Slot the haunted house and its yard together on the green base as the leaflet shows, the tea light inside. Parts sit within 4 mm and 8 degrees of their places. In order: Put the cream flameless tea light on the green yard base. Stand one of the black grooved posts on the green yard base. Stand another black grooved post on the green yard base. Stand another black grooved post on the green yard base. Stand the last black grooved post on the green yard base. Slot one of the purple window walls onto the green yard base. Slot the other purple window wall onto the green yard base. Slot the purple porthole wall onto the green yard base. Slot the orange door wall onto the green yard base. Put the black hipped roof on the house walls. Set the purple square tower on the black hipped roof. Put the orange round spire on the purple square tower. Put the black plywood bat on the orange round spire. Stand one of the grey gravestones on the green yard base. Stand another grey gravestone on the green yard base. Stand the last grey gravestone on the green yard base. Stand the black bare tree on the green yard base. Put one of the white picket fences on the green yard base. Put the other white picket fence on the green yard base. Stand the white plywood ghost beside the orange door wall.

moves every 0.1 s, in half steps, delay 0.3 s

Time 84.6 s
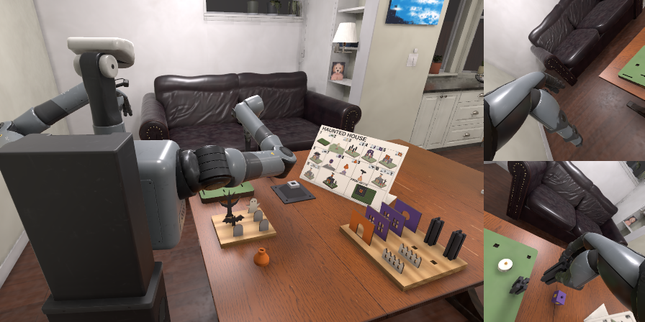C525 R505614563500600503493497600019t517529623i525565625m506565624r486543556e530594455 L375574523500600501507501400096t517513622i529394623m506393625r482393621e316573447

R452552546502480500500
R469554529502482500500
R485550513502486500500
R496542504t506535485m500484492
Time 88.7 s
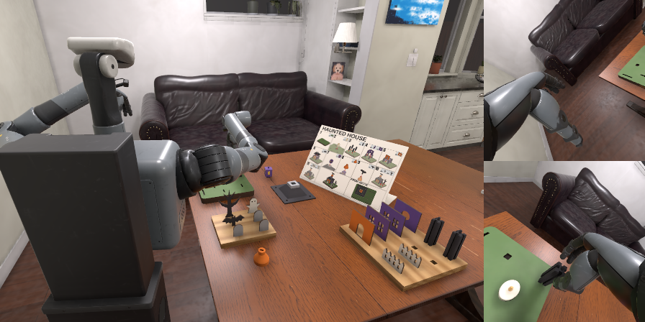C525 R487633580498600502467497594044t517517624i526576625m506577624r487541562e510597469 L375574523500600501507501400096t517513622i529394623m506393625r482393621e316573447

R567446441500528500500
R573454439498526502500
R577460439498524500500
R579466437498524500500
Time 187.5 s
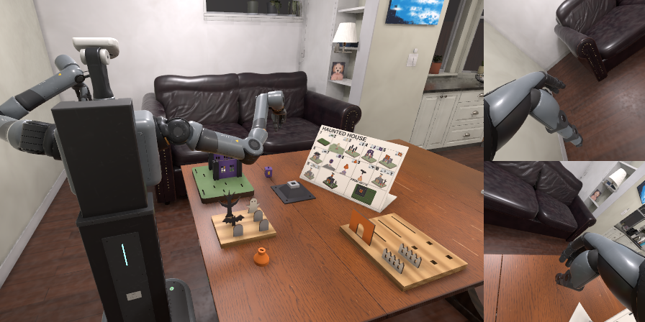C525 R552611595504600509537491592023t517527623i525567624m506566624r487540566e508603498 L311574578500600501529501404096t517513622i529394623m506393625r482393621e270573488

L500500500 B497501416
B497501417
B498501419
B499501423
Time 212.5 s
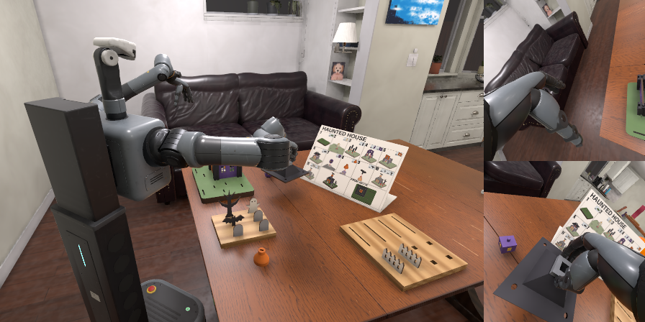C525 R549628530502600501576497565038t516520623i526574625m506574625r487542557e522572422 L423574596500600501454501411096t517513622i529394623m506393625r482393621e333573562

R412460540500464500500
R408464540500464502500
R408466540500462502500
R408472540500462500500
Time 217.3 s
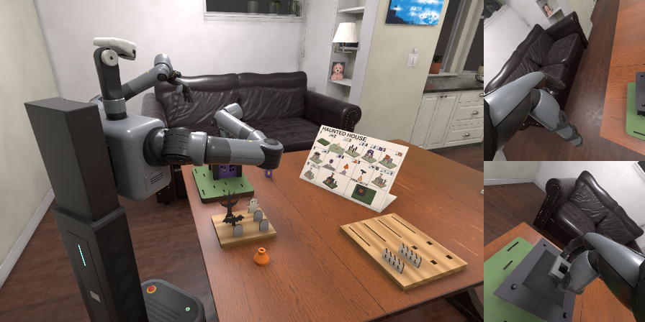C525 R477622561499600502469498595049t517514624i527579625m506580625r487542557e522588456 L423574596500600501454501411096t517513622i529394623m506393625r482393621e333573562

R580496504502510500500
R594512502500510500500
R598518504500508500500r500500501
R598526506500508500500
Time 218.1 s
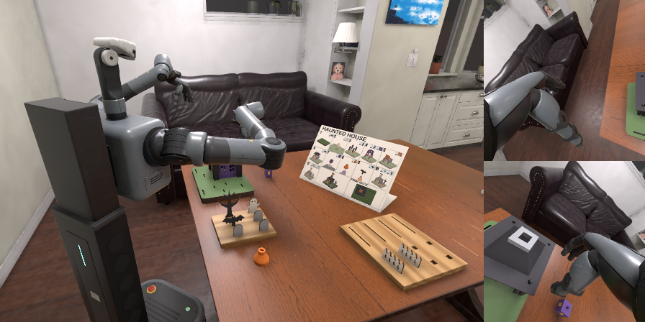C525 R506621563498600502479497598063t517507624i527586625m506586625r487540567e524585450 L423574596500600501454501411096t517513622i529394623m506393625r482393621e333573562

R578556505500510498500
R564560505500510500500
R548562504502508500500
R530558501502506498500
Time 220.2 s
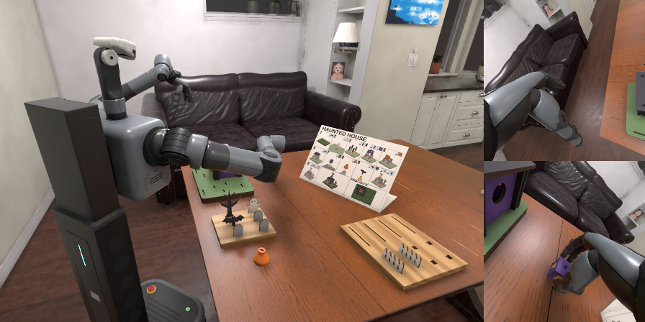C525 R534658564499600505493495600047t517516623i526579624m506579624r487540566e521598451 L423574596500600501454501411096t517513622i529394623m506393625r482393621e333573562

Rt500502500i500497499m500497499
Rt500505500i499494499m500494499
Rm500495500
Rt500504500i500496500m500496500
Rt500503500i500496500m500496500
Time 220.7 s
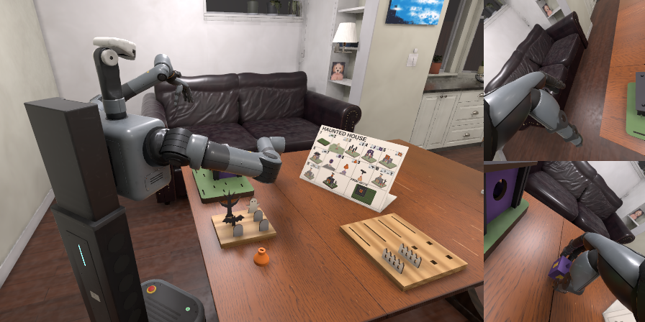C525 R534658564499600505493495600046t517515623i526578625m506578625r487540567e521599451 L423574596500600501454501411096t517513622i529394623m506393625r482393621e333573562

Rt500503500m500495500
Rt500504500i500496500
Rt500506499i500499500m500498499r500500499
Rt501520495i499492498m500492497r500500497
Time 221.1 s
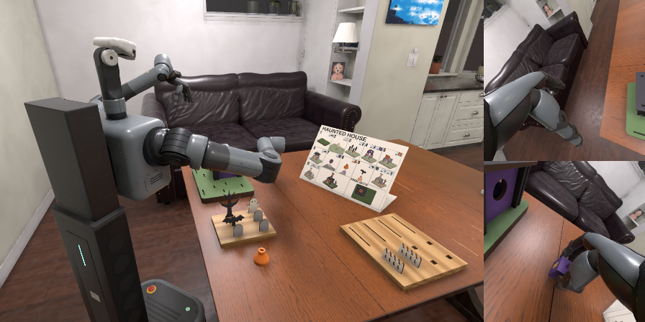C525 R534658564499600505493495600035t517520623i526572624m506572624r487540567e521599451 L423574596500600501454501411096t517513622i529394623m506393625r482393621e333573562

Rt503533489i499486496m500486494
Rt504535487i499483495m500483493r500500497
Rt504535487i499482495m500482493r500500497
Rr500500497
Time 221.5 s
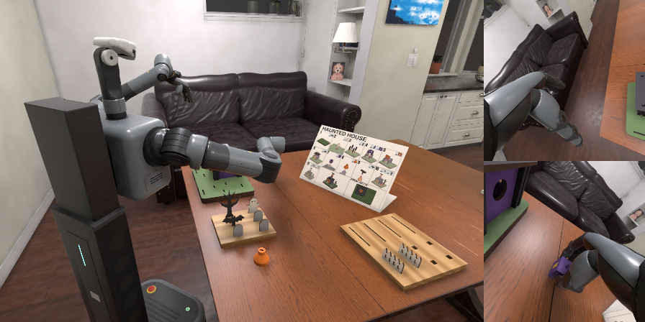C525 R534658564499600505493495600032t517522623i526570624m506570624r487540566e521598451 L423574596500600501454501411096t517513622i529394623m506393625r482393621e333573562

Ri498481495r500500497
Rr500500497
R500498500
R500488500t505535487m500482493r500501497
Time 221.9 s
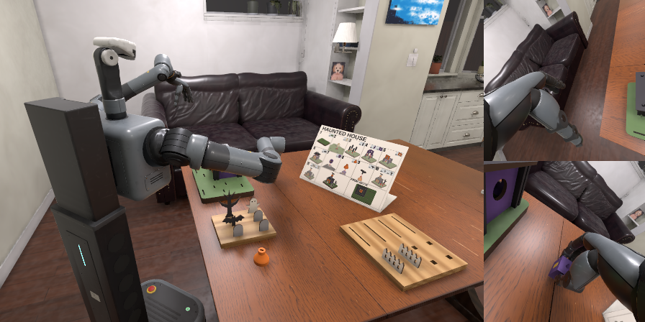C525 R534658564499600505493495600030t516524623i526570624m506570624r487540562e521599451 L423574596500600501454501411096t517513622i529394623m506393625r482393621e333573562

R500474500
R498454500500498500500
R492440500498494500500r500501499
R482424499498494500500e510464496
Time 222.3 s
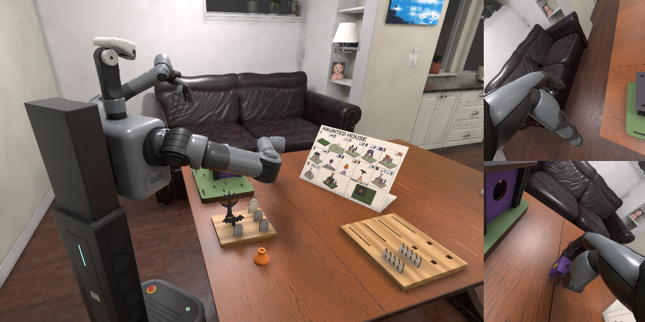C525 R534658564499600505493495600030t516524623i526570625m506570624r487541559e521598451 L423574596500600501454501411096t517513622i529394623m506393625r482393621e333573562

R470416499500494502500e510460492
R456412498500492502500
R444416495498492502500
R432420497498492500500
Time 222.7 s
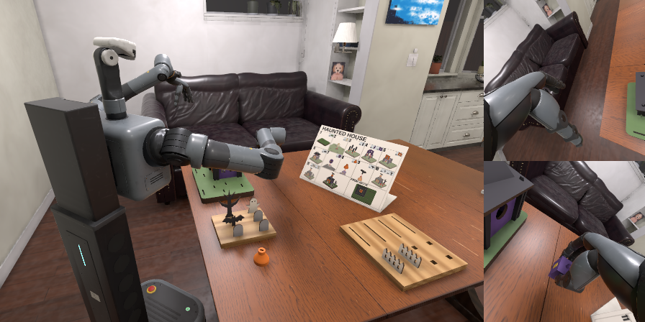C525 R533646564499600504490496599030t516524623i526570625m506570624r487542557e522593450 L423574596500600501454501411096t517513622i529394623m506393625r482393621e333573562

R426428499498492500500
R418434500500492502500
R414440500500492502500
R410446498498492502500
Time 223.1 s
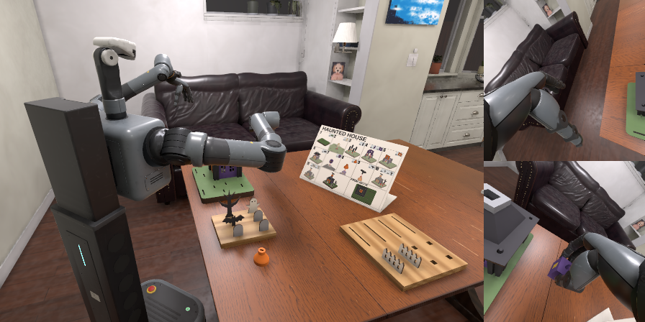C525 R521627563498600504485496599030t516524623i526570625m506570624r487542557e524586448 L423574596500600501454501411096t517513622i529394623m506393625r482393621e333573562

R408450498498492500500
R406458498500492500500e497488526
R410464496500492502500e497488524
R420474494498492502500e497492522
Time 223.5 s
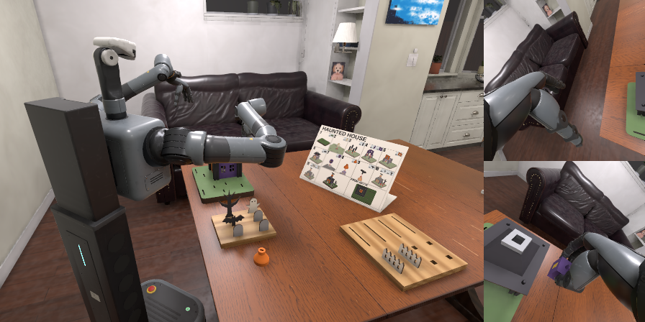C525 R503614563498600503479497598030t516524623i526570625m506570624r487542557e524583451 L423574596500600501454501411096t517513622i529394623m506393625r482393621e333573562

R430484497498492502500
R448502498500492502500t506535487r500501500
R466518498500494500500
R484524499
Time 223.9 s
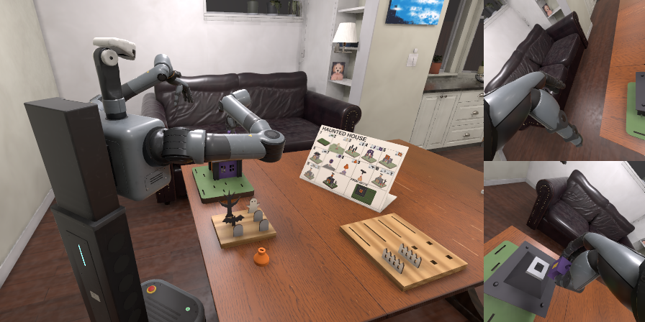C525 R484606562497600502473497596030t516524623i526570625m506570624r487542557e523580456 L423574596500600501454501411096t517513622i529394623m506393625r482393621e333573562

R494522500
R500512498500498502500
R500504500
R500500500500500500500
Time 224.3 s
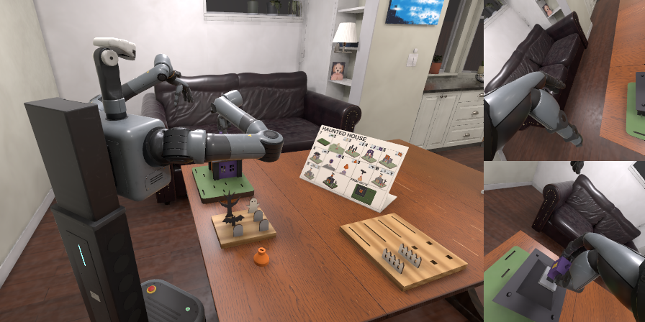C525 R476609562497600502470497595030t517523623i526570625m506569624r486543557e522582459 L423574596500600501454501411096t517513622i529394623m506393625r482393621e333573562

hold
hold
R504498496500498496500
R506498494500496492500
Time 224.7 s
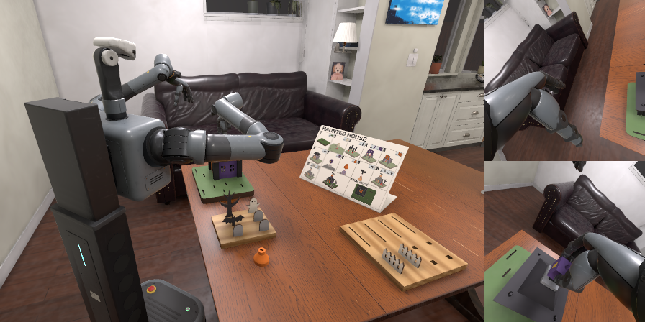C525 R476611562496600502469497595030t517523623i526570625m506569624r486543557e522583458 L423574596500600501454501411096t517513622i529394623m506393625r482393621e333573562

R504502496500496494500
R500508498
R500512500
R500512500
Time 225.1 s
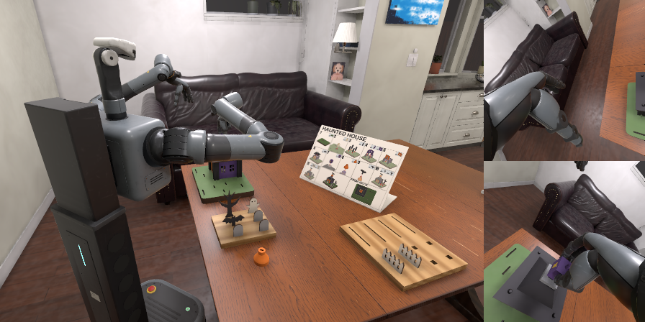C525 R477610561499600502468498595030t517523623i526570625m506569624r486543557e523582458 L423574596500600501454501411096t517513622i529394623m506393625r482393621e333573562

R500508498
hold
R500500500
hold
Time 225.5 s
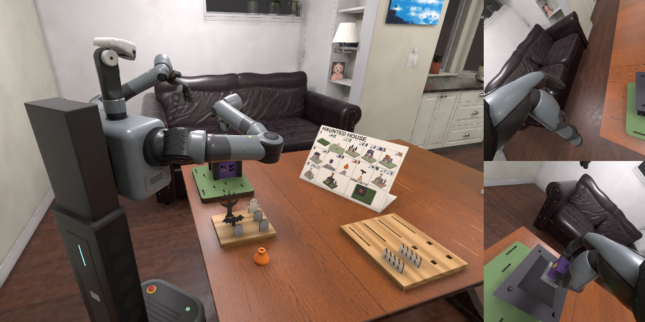C525 R477613561500600502467499594030t517523623i526570625m506569624r486543557e523583458 L423574596500600501454501411096t517513622i529394623m506393625r482393621e333573562

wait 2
R500502500
R500506500
R500510500
R500508500
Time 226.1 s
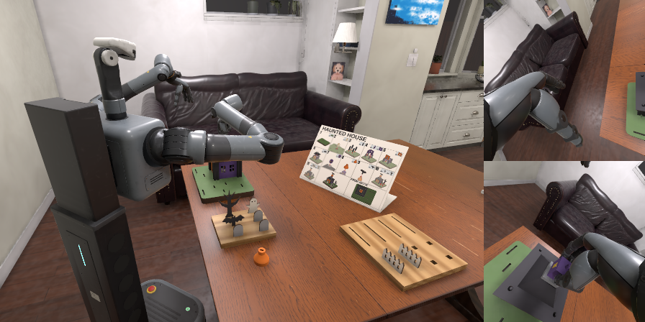C525 R477613561500600502467499594030t517523623i526570625m506569624r486543557e523583458 L423574596500600501454501411096t517513622i529394623m506393625r482393621e333573562

hold
hold
Rt503527491i499486496m500487496 L494508506504500498500
R500498500t501510498i500495499m500496499 L485516513508500496500
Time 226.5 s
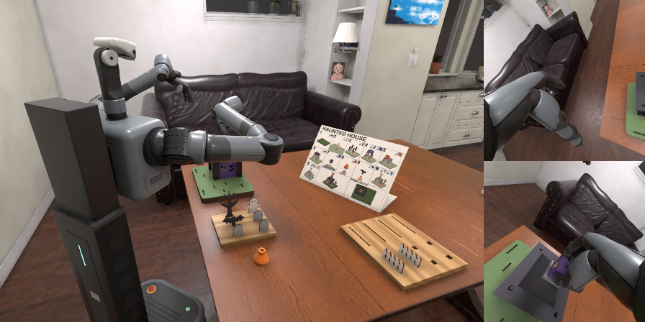C525 R477615561500600502467498594030t517523623i526570625m506569624r486543557e523584457 L423574596500600501454501411096t517513622i529394623m506393625r482393621e333573562

Rt500499500i500501500m500501500 L475528525512500495500
Rt500499500i500501500 L466536535514500493500
Rt500499500i500502500m500502500 L456548542514500491500
R500496498t500499500i500502500m500502500 L450556548516500491500
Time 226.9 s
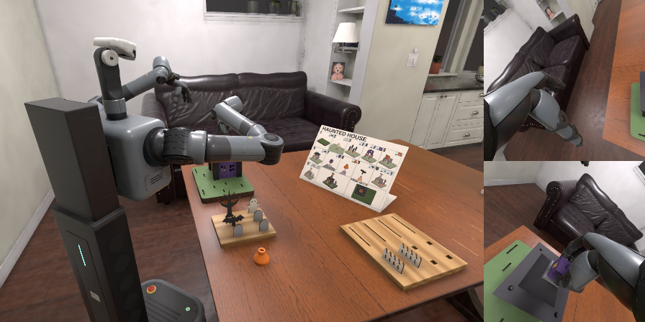C525 R477615561500600502467498594031t517522623i526570625m506570624r486543557e523584457 L421576598502600505454505411096t517513622i529394623m506393625r482393621e331574561

R498486498t500494500i501505500m500506500r500499501 L450556550518500491500
R498474500t500489500i501510500m500511500r500499505 L454552550516500491500
R500454500t500491500i501508500m500509500r500499505 L458548544514500493500
R502438498t500496500m500504500r500499505 L462542538514500493500
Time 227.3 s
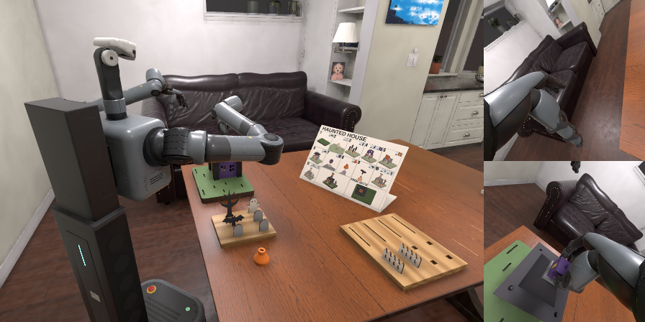C525 R477614561500600502467499594036t517520623i526573625m506573624r486543557e523584457 L412587608509598516455519413096t517513622i529394623m506393625r482393621e318580555

R501422486500496500500m500501500r500499505 L471532529512500495500
R499420470500490500500r500499504 L477522521510500494500e477500479
R499430440500480500500r500499503 L487512511508500496500
R500446414500472500500
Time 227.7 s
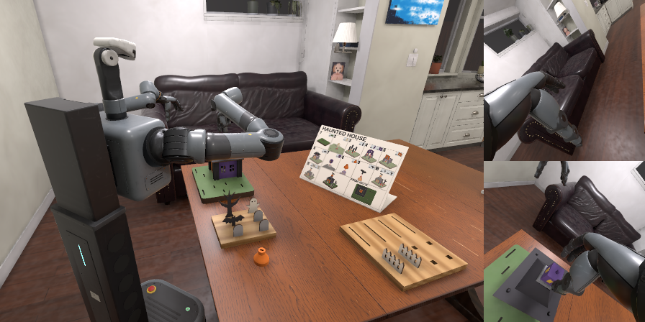C525 R477603561500600502467498594054t517511623i527582625m506582624r487541562e523580459 L404597618514595527456531416096t517513622i529394623m506393625r482393621e307583547

R502458402500468502500
R508464400500468502500e504472410
R516472401498472502500e496466404
R522478405498478502500e486460401
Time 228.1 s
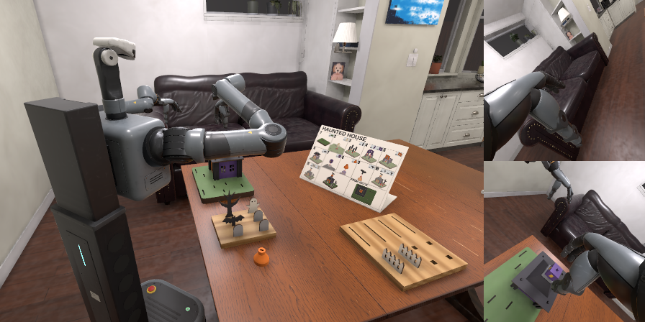C525 R477589547500600503452497588054t517511624i527582625m506582624r487540566e524574451 L401599620516594531456535417096t517513622i529394623m506393625r482393621e304583544

R521488429498486502500e483466423
R520496455498492500500e484472445
R519500469e484472457
R519502471498498502500e478464455
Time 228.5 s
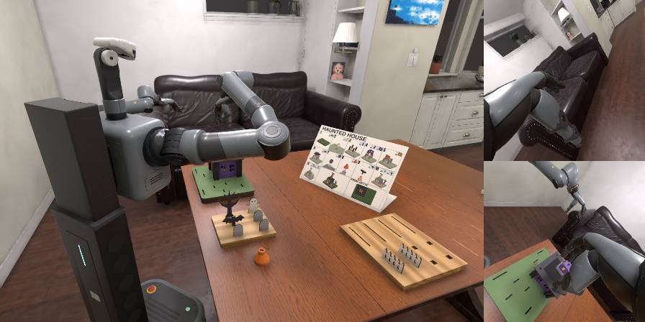C525 R480583527498600504437496577054t517511624i527582625m506582624r487540566e523567430 L402599620516594531456535417096t517513622i529394623m506393625r482393621e304583544

R517500471498498502500e476464457
R517500469498498500500e480478465
R526504463e499536474
R540510454e513594479
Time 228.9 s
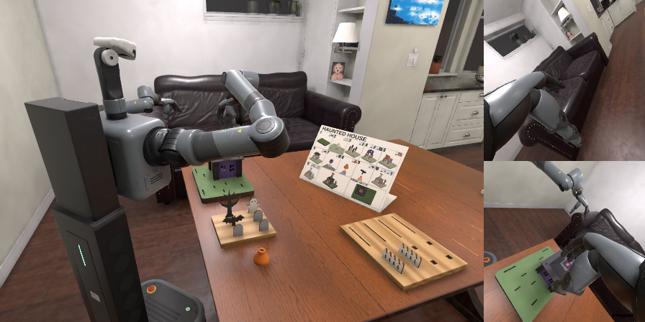C525 R484583520497600503434496575054t517511624i527582625m506582624r487540566e519560419 L402599620516594531456535417096t517513622i529394623m506393625r482393621e304583544

R554512446500504500500e507608474
R569516441500510500500
R577522439498514500500
R583528442498516500500
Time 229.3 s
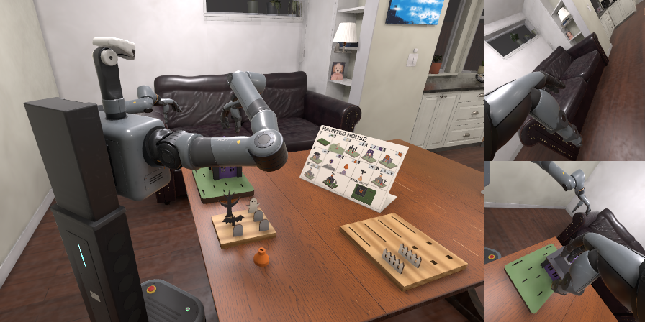C525 R491584511497600503434496575054t517511624i527582625m506582624r487540566e518567412 L401599620516594531456535417096t517513622i529394623m506393625r482393621e304583544

R589532444498518500500
R592536448498520500500e473550467
R590536452498522500500e475534471
R584534458498522500500
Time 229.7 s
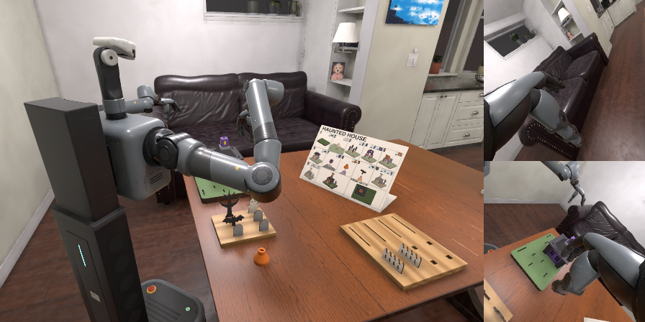C525 R507589498497600504443495582054t517511624i527582625m506582624r487540566e515588406 L401599620516594531456535417096t517513622i529394623m506393625r482393621e304583544

R580534464498522498500
R569530469498518498500
R559526475500516500500
R549522480500514500500
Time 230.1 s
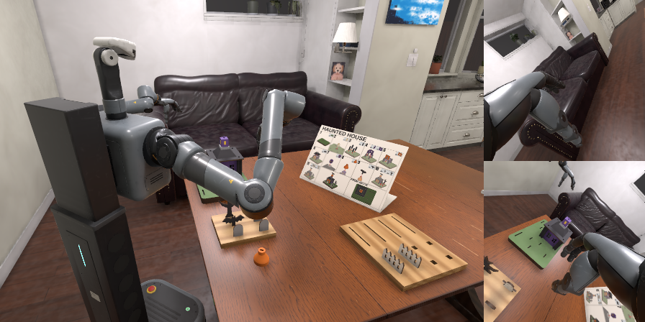C525 R526596488497600504456495590054t517511624i527582625m506582624r487540566e510597399 L402599620516594531456535417096t517513622i529394623m506393625r482393621e304583544

R537516484500510500500
R520508491500506498500
hold
hold
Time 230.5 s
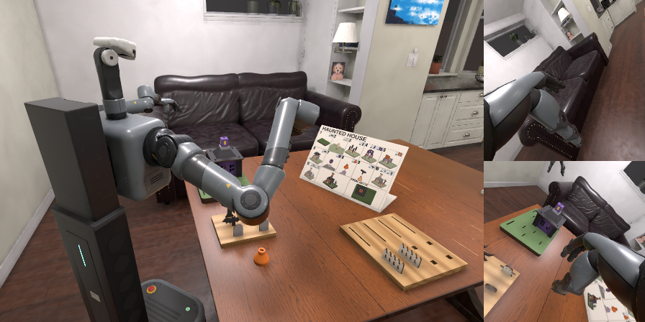C525 R538602482497600504467495594054t517511624i527582625m506582624r487540566e507600397 L402599620516594531456535417096t517513622i529394623m506393625r482393621e304583544

hold
B499500496
B497500484
B494500465
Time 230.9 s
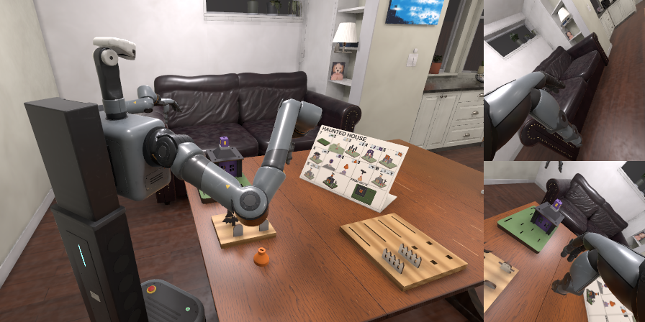C525 R540602482498600504469495595054t517511624i527582625m506582624r487540566e507601397 L402599620516594531456535417096t517513622i529394623m506393625r482393621e304583544

R500500496 L502498498 B492500447
R502500492 L504498496500500500500 B490501438
L504498496 B490501439
B491500448
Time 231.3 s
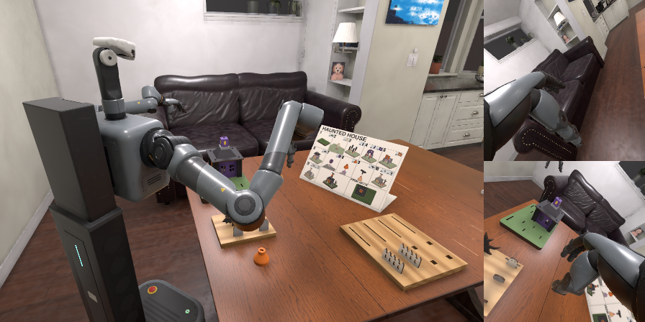C525 R541602471498600504475496597054t517511624i527582625m506582624r487540566e504601391 L412599618518594530451535420096t517513622i529394623m506393625r482393621e308583547

B494500463
R498498506 L496502504 B496500481
R500500506 B493500496
R500500506 L498502504 B481500502
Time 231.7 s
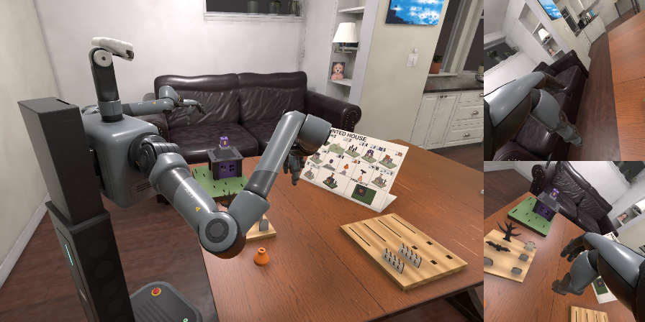C525 R541602441499600505491495599054t517511624i527582625m506582624r487540566e490601369 L439598608523594526438535430096t517513622i529394623m506393625r482393621e325584557

R496498500 B466500502
L490492492 B454500500
B447500500
B448500500
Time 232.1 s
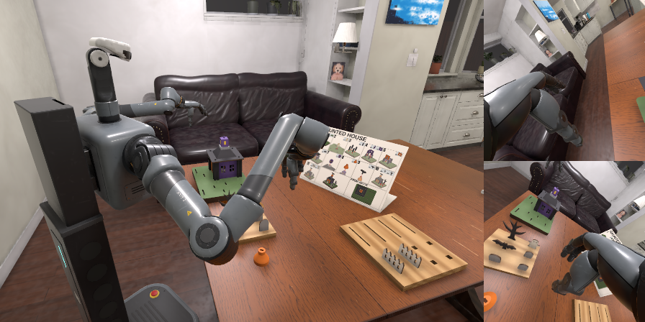C525 R538603436499600504493496600054t517511624i527582625m506582624r487540566e485601363 L439600605523594525437534430096t517513622i529394623m506393625r482393621e325583556

B457500500
B470500500
B485500500
hold
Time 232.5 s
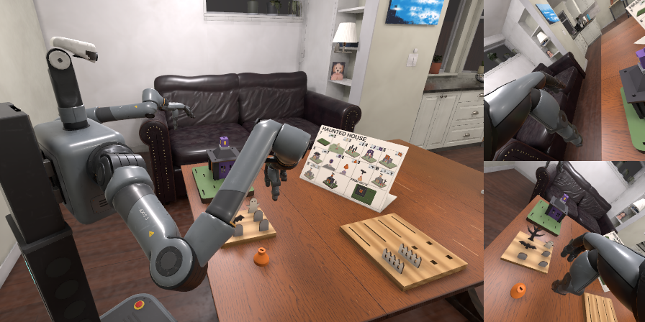C525 R522602418499600505493495600054t517511624i527582625m506582624r487540566e471601347 L422598587524594526437535431096t517513622i529394623m506393625r482393621e311583540

hold
hold
hold
hold
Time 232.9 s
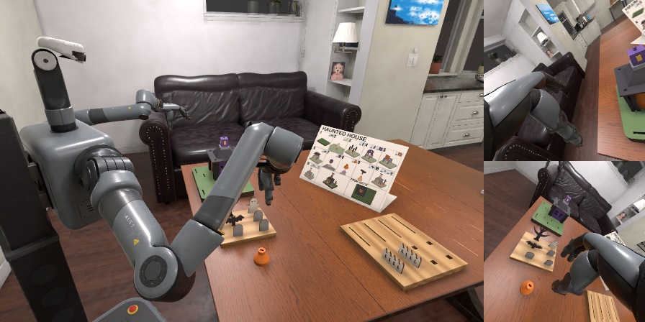C525 R518602415499600505493495600054t517511624i527582625m506582624r487540566e465601341 L419599583524594526437535431096t517513622i529394623m506393625r482393621e305583534

R498510500t500505500i500495500m500495500
R498526502
R496544500i500499500m500499500
R494556498t501514498i500494499m500494499r500500498
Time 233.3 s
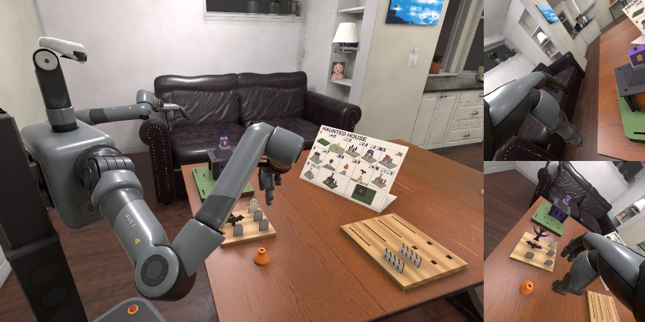C525 R518602415499600505493495600054t517511624i527582625m506582624r487540566e466601341 L419599583524594526437535431096t517513622i529394623m506393625r482393621e306583534

R494570498t500502500i500498500m500499500r500500501
R494586500t500510499i499493499m500494499r500500499
R494594500t499494501i500502501m500502501r500500501
R496594500500502500500i500503500
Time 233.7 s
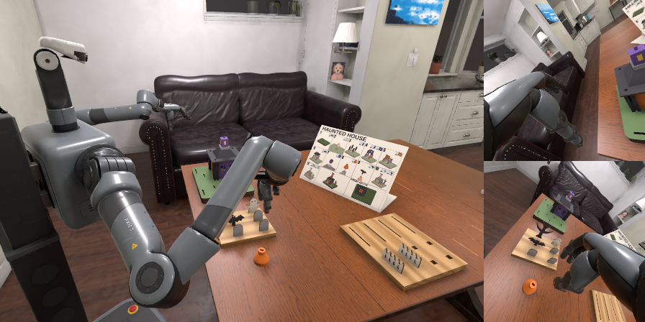C525 R517613415499600505493495600038t517522623i526576624m506576624r487540565e462605340 L419599584523594526437535431096t517513622i529394623m506393625r482393621e306583534

R496586500
R498576502m500501500e480514497
R500566504
R500556504
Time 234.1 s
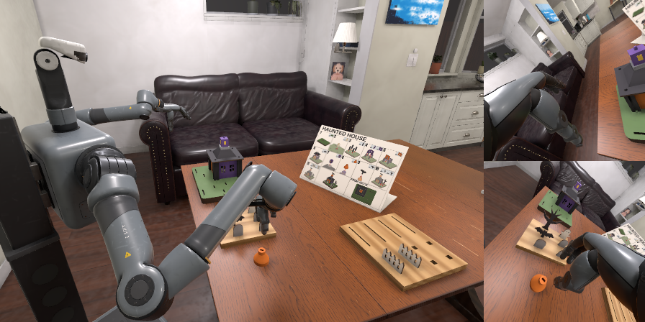C525 R516633415499600505494495600042t517518624i526576625m506577625r487540566e455612339 L419599584523594526437535431096t517513622i529394623m506393625r482393621e306583534

R500544504
R500532504
R500516502
R498506500500498500500
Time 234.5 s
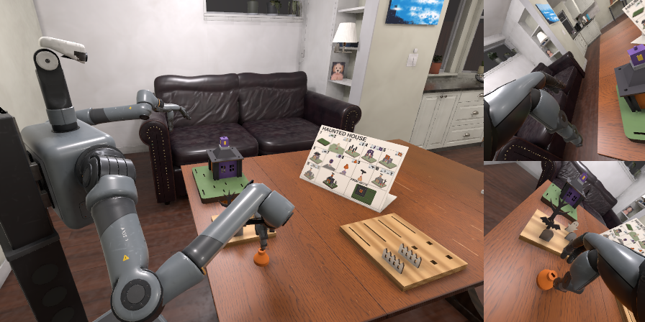C525 R516646416499600505494495600044t516517624i526577624m506577625r487540566e451615339 L419599584523594526437535431096t517513622i529394623m506393625r482393621e306583534

R500500500
hold
R500500500t500504500i500498500m500497500
R500508496500492500500t500505500i500496500m500495500
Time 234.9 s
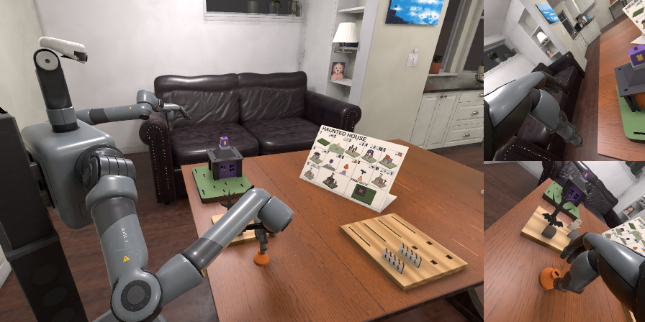C525 R516650416499600505493495600044t516517624i526577624m506577625r487540566e451616339 L419599584523594526437535431096t517513622i529394623m506393625r482393621e306583534

R500514494500484500500i500496500
R502520496t501504499i500498500
R500526498500496500500t501512498i500495500m500495499r500500498
R500528500t500501500i500500501m500499500r500500501
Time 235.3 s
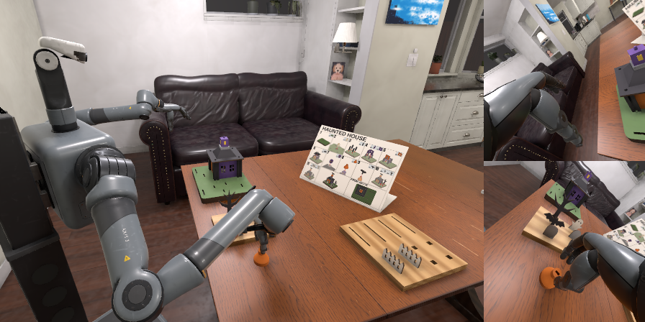C525 R516651415498600505489495599037t516520624i526574624m506574625r487540566e451616340 L419599584523594526437535431096t517513622i529394623m506393625r482393621e306583534

R500524500t500497500i500500501m500501500r500500501
R500516500t500494501i500501500
hold
hold
